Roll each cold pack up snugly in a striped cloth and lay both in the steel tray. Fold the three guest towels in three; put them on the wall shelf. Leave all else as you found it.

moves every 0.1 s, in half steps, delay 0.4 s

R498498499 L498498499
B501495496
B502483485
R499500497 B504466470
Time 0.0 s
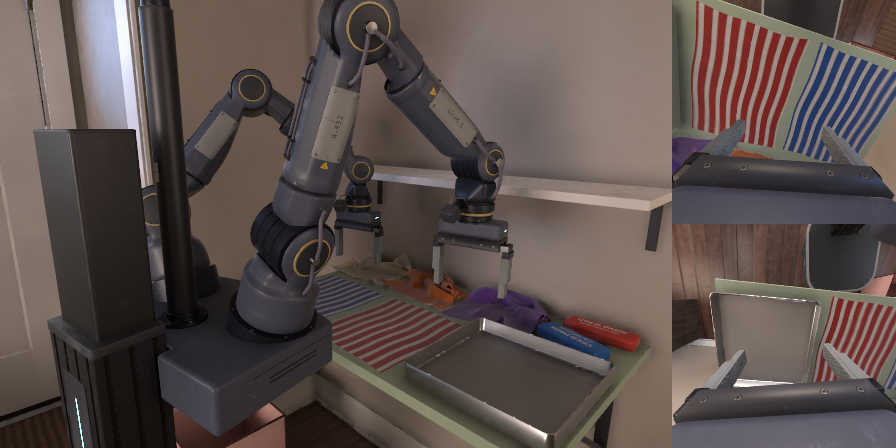C513 R559573438500600500422500562110e505466408 L512584519500600500422500562110e448480511

B505453459
B505446454
B505447454
B504456461
L492498503 B503470472
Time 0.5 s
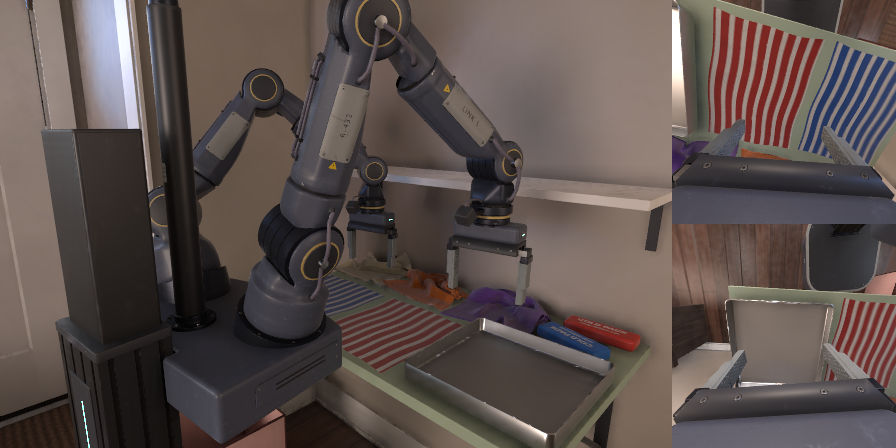C513 R566573426500600500425500566110e509466402 L524584510500600500425500566110e457480507

B501486488
hold
hold
hold
hold
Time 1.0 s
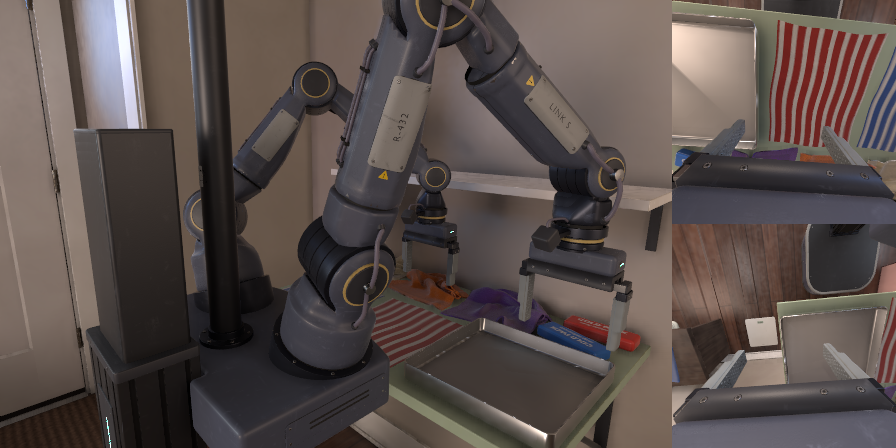C513 R581574394499600500435499576110e522466377 L551584483499600500435499576110e485480489

hold
hold
hold
hold
R498508499e502510501 L498508499e502510501
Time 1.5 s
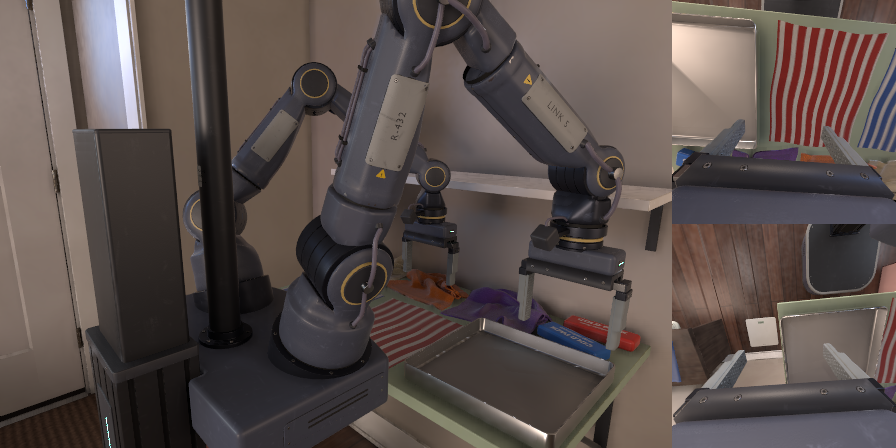C513 R581573395500600500435500576110e522466376 L550584483500600500435500576110e486480488

R498524499e502526501 L498524499e502526501
R497538501e502540501 L497540501e502540501
R497548501e505544504 L497550501e504548500
R497550501e507544505 L497552501e504548500
R497546501e504544501 L498546499e503544499
R498540499e500542500 L496540499e500542500
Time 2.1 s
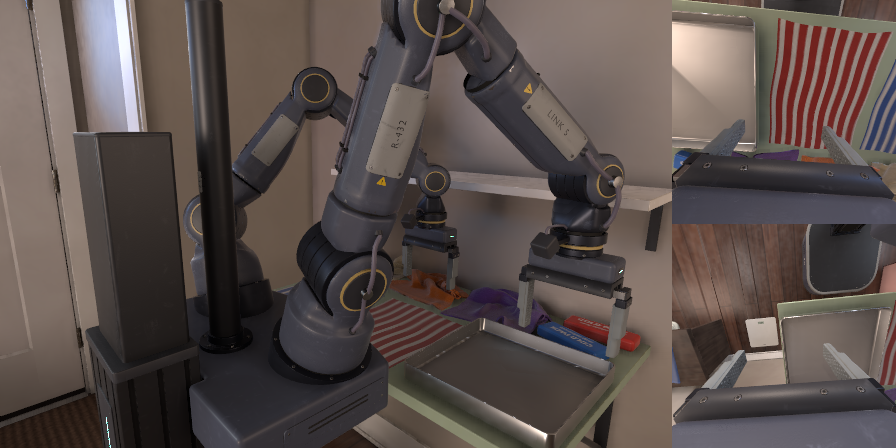C513 R581577395500600500435500576110e523468376 L550587483500600500435500576110e486483488

R496538499e500542500 L496538499e500542500
R497532501e496542499 L497534501e497540501
R498518499e493532495 L497520501e496530500
hold
L498496499
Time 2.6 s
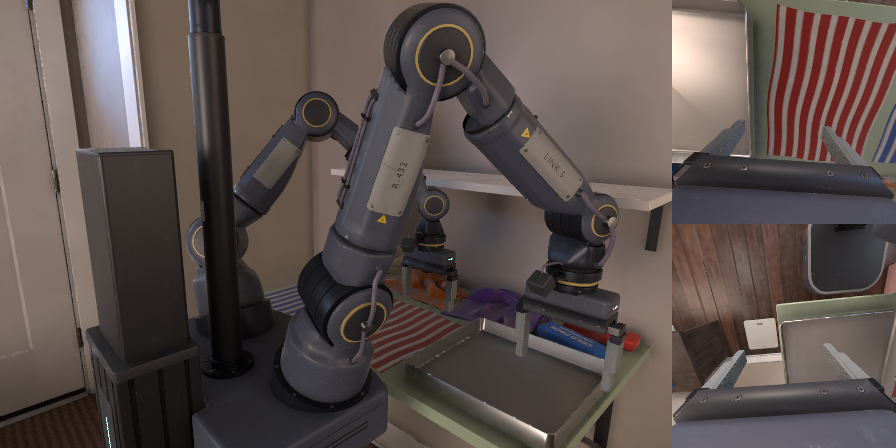C513 R581590395500600500435500576110e524480377 L550600483500600500435500576110e487494488

hold
hold
R497500501 L497500501
R500500506500498500500 L492498505500502500500
R501502513503494499500 L482494513500506500495
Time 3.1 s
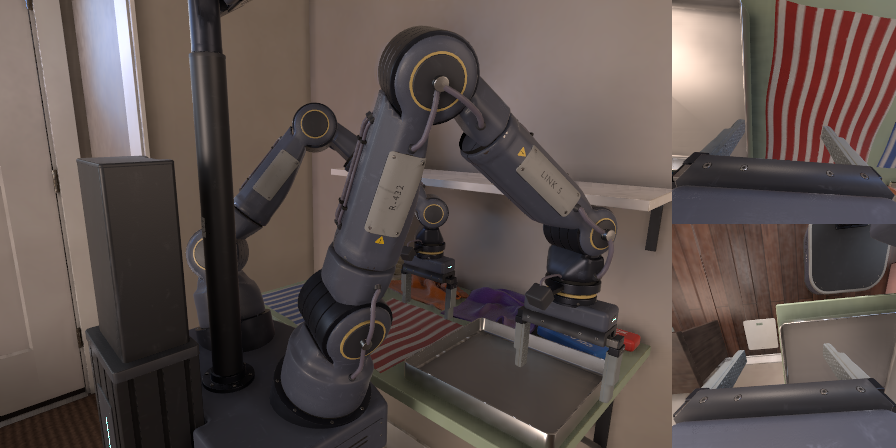C513 R581593395500600500435500576110e522486376 L550604483500600500435500576110e486500488

R508502524503490497500 L470490527500510500500
R513504535506486496497 L457486539500514500491
R519504546506482496500 L445482550500518500500
R520506548506480496500 L440480552500520500492
R523506552508478495497 L436480555500522500500
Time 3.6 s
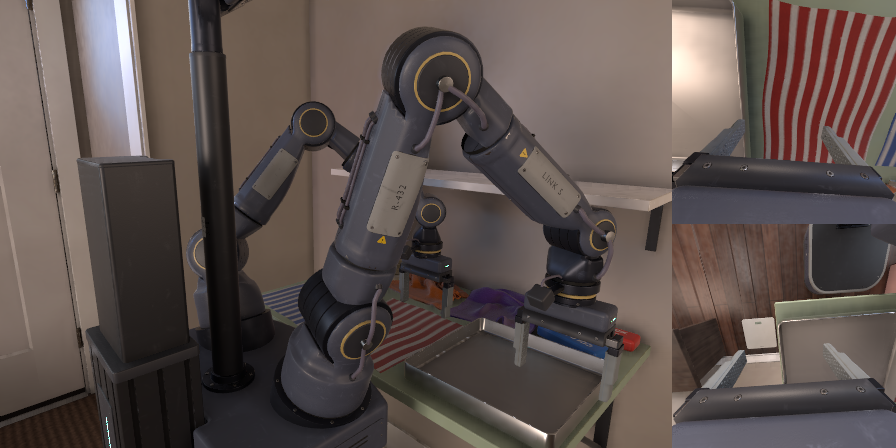C513 R582594397500600501433499574110e523486377 L548603485500600500437500578110e485499489

R521506551508478495496 L436480555500522500495
R520506548508478497500 L437480553500522500500
R522506549508478497500 L435482553500522500495
R521506546508480495500 L436484551500522500500
R521506546508480495497 L436484551500522500496
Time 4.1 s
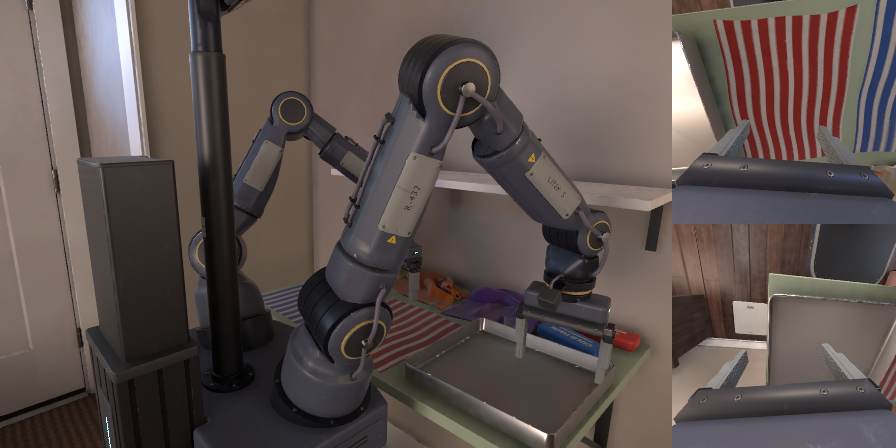C513 R587595409503600507421498561103e529487380 L534599498500600500451500587092e472494497

R520504544507478494500 L435484548502520501500
R520506544506478496500 L435486548502520501495
R520506544508478495500 L434486550500522500500
R520506542508478495496 L437488547499522502496
R520504542508478495500 L436490546499522502500
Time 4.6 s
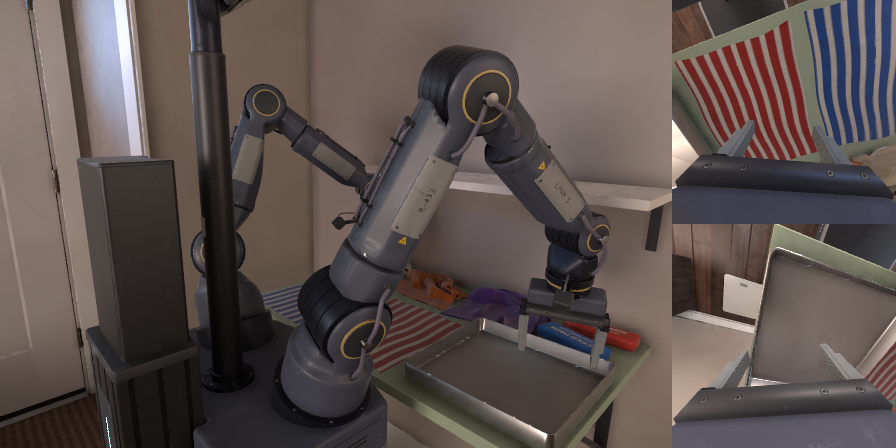C513 R594597422504599515410497544100e536489385 L518594512501600500470501595083e456489504

R519506539508478497500 L436490546500522500495
R520506538507480494500 L436492546500522500500
R520506538503480493497 L436494544502524501497
R521504536500482489500 L434494545502526501500
R520504533496482488500 L434494544500528500496
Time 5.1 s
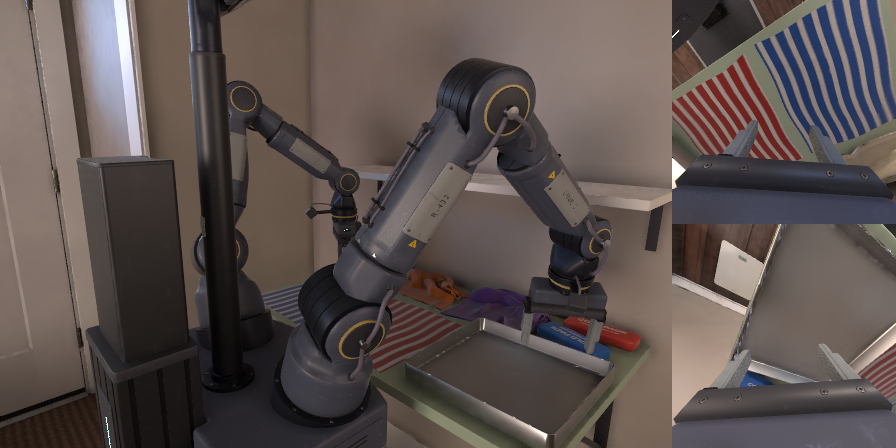C513 R599599433504597522403499525096e543493389 L501591525500600499489501599069e441488506

R520506531494484487500 L435494542500528500500
R522506532492484486500 L435496542500528500496
R522506532493484485500 L434496539500528500500
R520504531493484485497 L432496538502528501497
R519506529492484486500 L432494538502530501500
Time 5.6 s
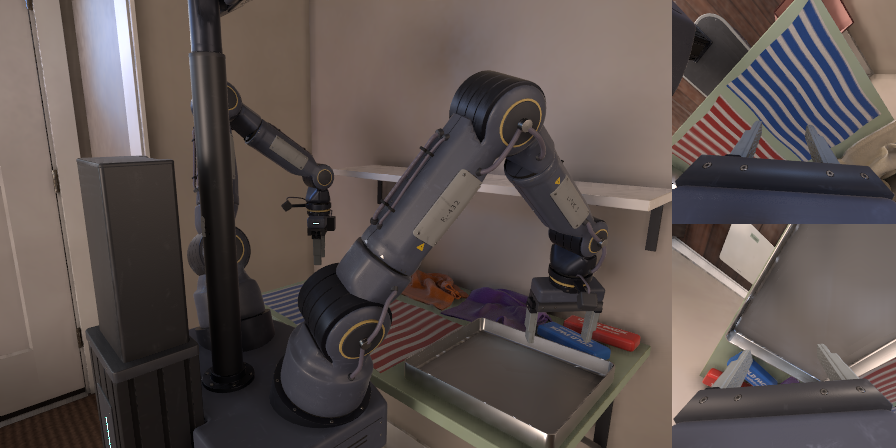C513 R605601442508597523401506508093e549496393 L485590537500600500513500599062e430487504

R521506529492484486496 L433494537500530500496
R522506527495482485500 L431496536500530500500
R522504527495482485500 L432498534500528500497
R520504527493484485500 L432496534502528501500
R520506527492484486497 L432496534502530501496
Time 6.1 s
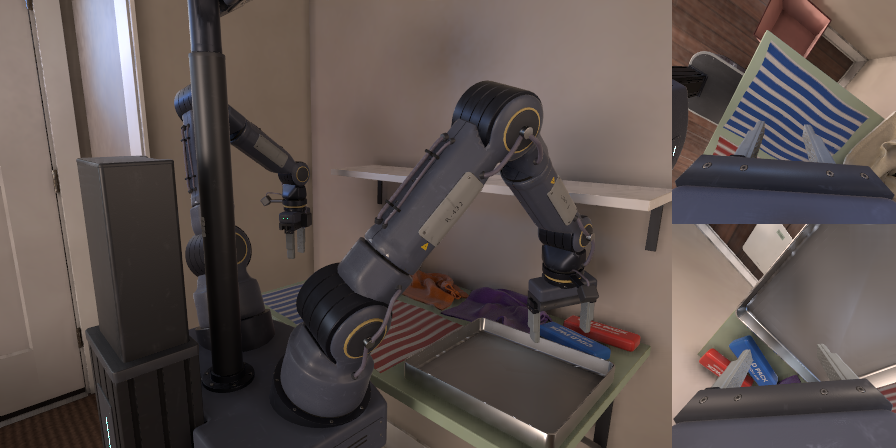C513 R611603451517597518402519492091e552498400 L467589547500600500538500593051e422486501

R520506527492484486500 L430498533500530500500
R521504523495484485500 L430498531500530500497
R518504522494486487500 L438498528500526500500
R515502516495486490500 L445498522502522501500
R510502512497490492500 L462498516502516501500
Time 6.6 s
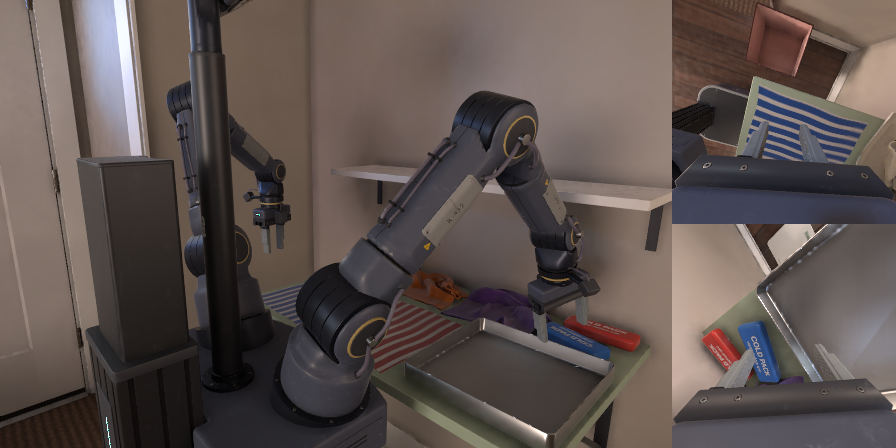C513 R617605458527595516408530476086e554501407 L450588557501600500561500580044e419486499

R507500505498494495500 L475498510502510501500
hold
L496500500500502500500
hold
hold
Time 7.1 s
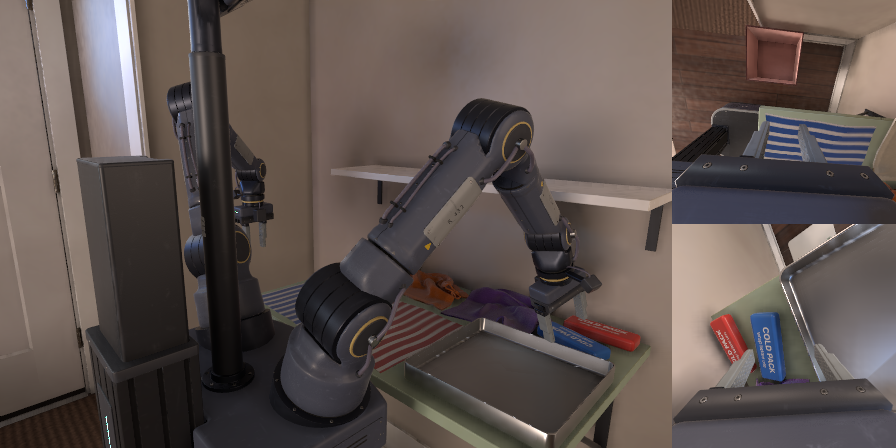C513 R621606463534593515414537464086e555503413 L436588563501600500575499566041e418486499

hold
hold
L500498496
R499498497
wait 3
R503500503499500502500
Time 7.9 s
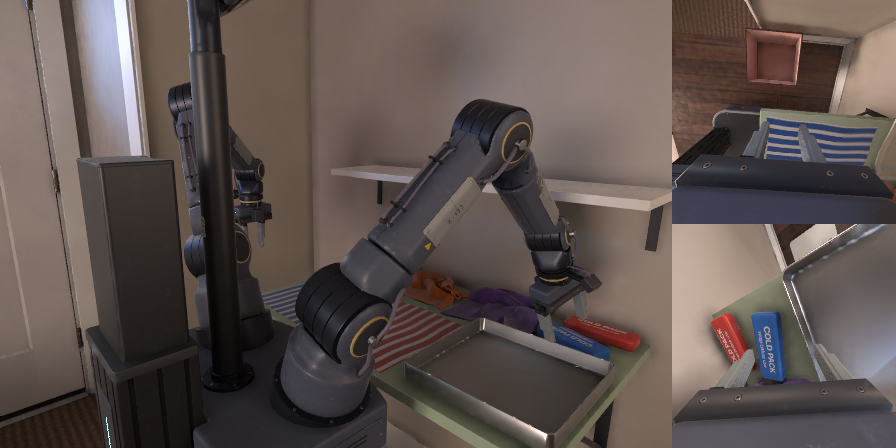C513 R621606463534593515415537463086e555503413 L435588563500600500576500565041e418486500

R512504509498500506496
R523510519496500511500
R532514527492500516493
R536516531490500520500
R534520528492500522500
R522522521492500522500
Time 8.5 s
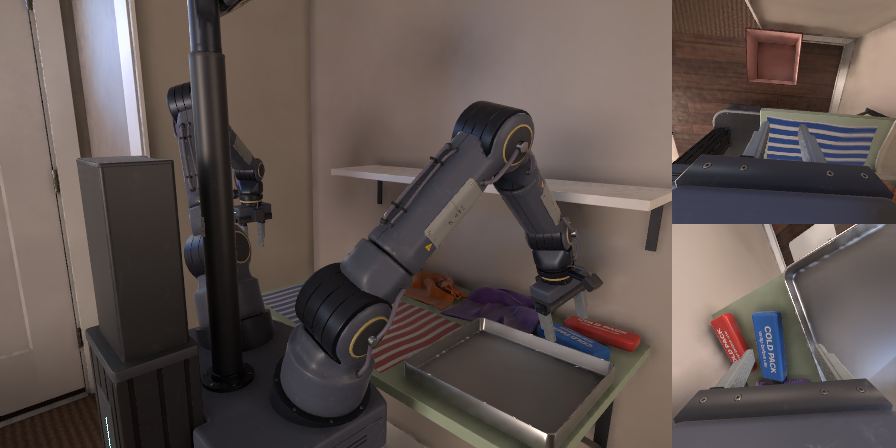C513 R622606464532594514414535463086e556504414 L435588563500600500576500565041e418486499

R511522511493500519500
R505520504495500513500
R504524501496500509500
R502524501497500507500
R500524500496500509500
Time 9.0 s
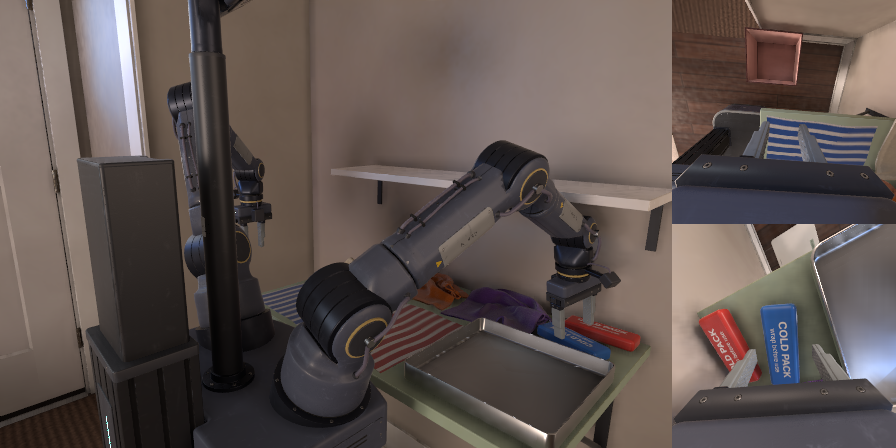C513 R630611471514599506409516461079e567520422 L436588563500600500576500565041e418486499

R501522498497500507500
R499520497498500506500
R499514497497500503500
R499508497497500503500
R501504498499500502500
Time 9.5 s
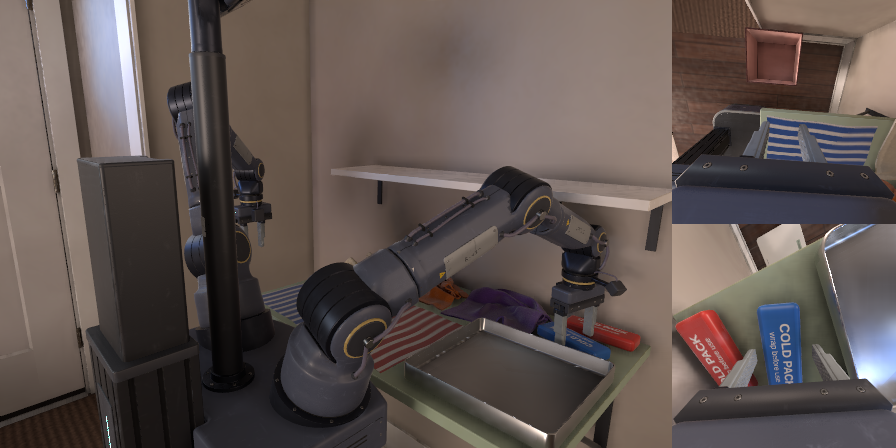C513 R631618472504600502408504461079e571530426 L435588563500600500576500565041e418486499

hold
hold
hold
R498498499500500500496
hold
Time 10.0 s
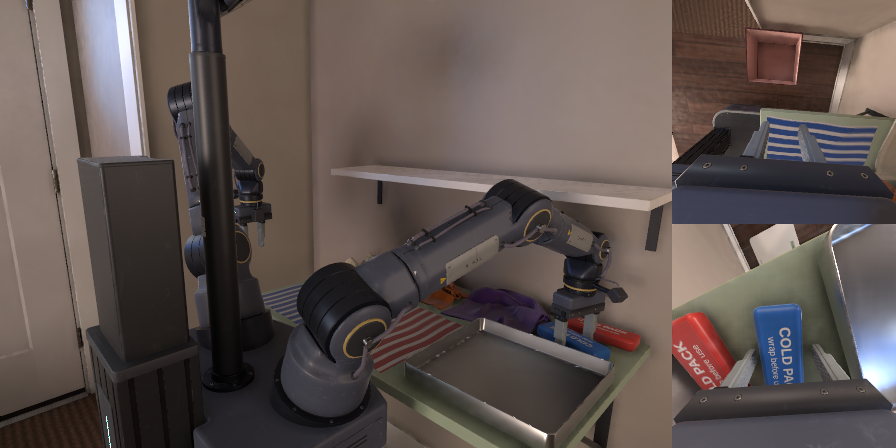C513 R631622472500600500408500461079e573535428 L435588563500600500576500565041e418486499

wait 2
R499498497500500500496
hold
R499498497500500500496
hold
R498498499501500498496
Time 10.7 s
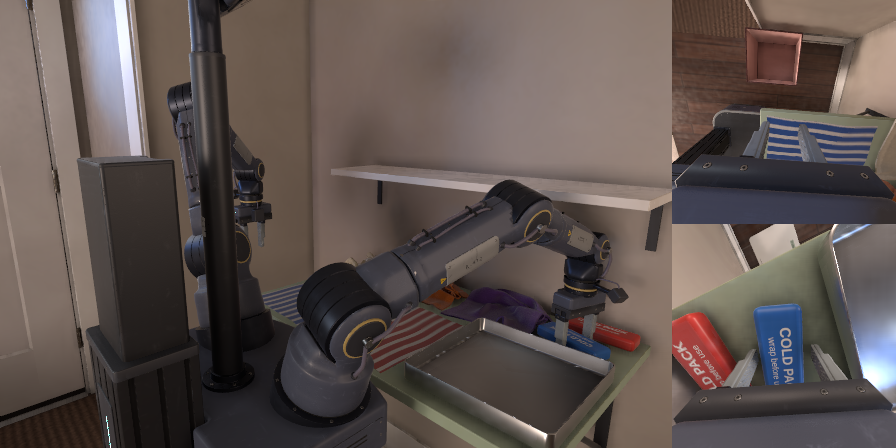C513 R631621472500600500408500461075e573535428 L435588563500600500576500565041e418486499

hold
R498498499500500500496
hold
R499500497500500500496
hold
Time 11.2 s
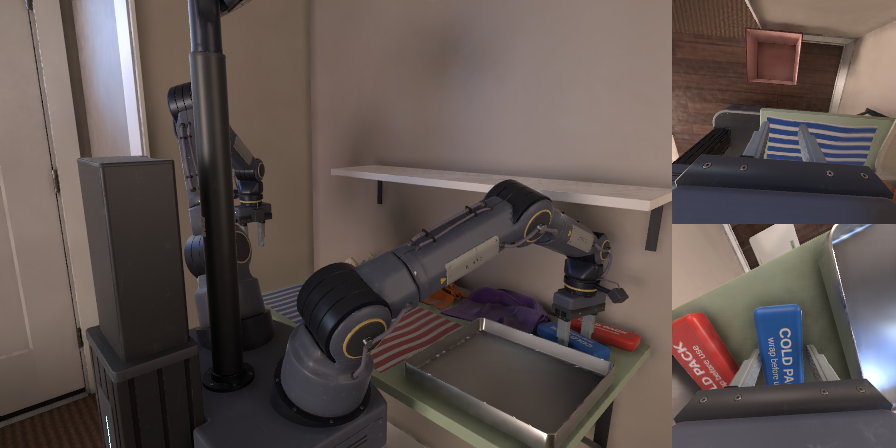C513 R631621472500600500408500461063e573535427 L436588563500600500576500565041e418486499

R499498497500500500496
hold
hold
hold
R500496500501500498500
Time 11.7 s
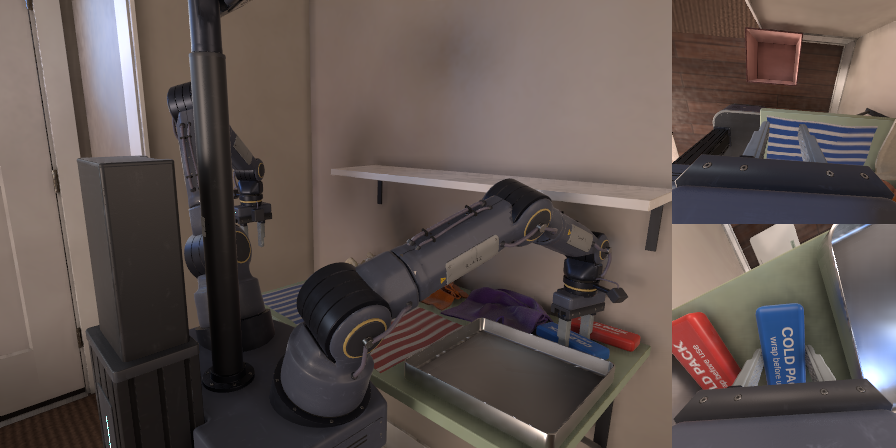C513 R631621472500600500408500461057e573535427 L435588563500600500576500565041e418486499

R500494500501500496500
R502488501504500491500
R503482499507500488500
R502476501508498484500
R502472501509498482500
R502464501510498478500
R503460499512496475500
R499456497512496473500
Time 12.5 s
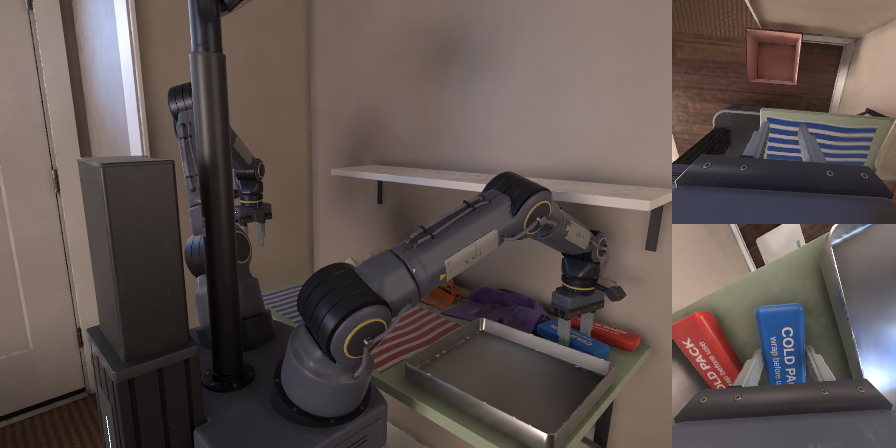C513 R632620472506600502408507461057e571531426 L436588563500600500576500565041e418486499

R495458496512496475500
R489462496510494480500
R478468492507492488500
R455470489501488496500e468460482
R430472486499488502500
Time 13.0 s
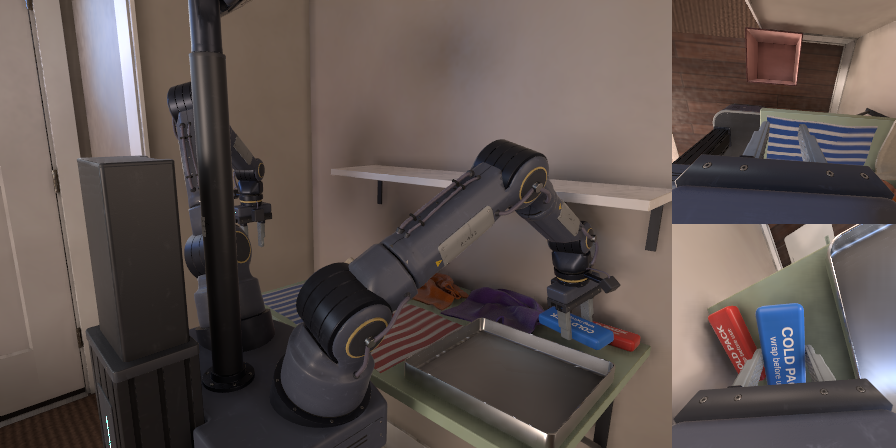C513 R633611472526596512413529460057e565517420 L435588563500600500576500565041e418486499

R409474485498488506500
R401478486496488505500
R396484493496486505500
R400488499498486506500
R410494507497490507500
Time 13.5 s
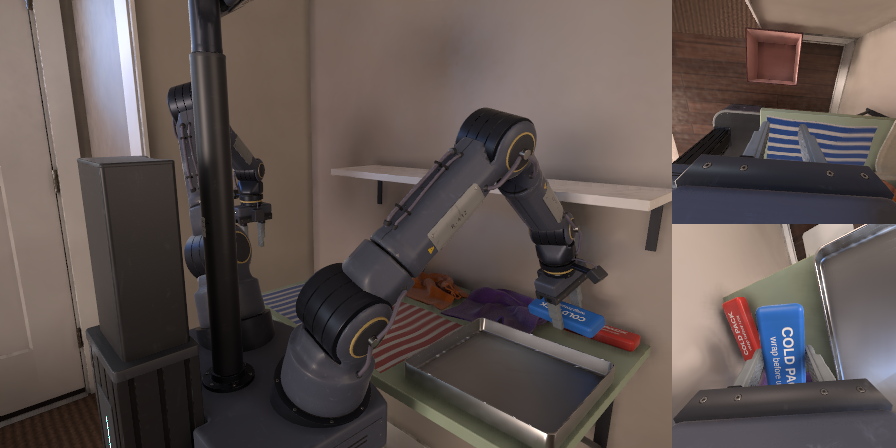C513 R624603471534592519420539455057e556505415 L436588563500600500576500565041e418487499

R422496515495494507500
R426500521495498507500
R424498525496498505500
R425498527496498505500
R424498531495498507500
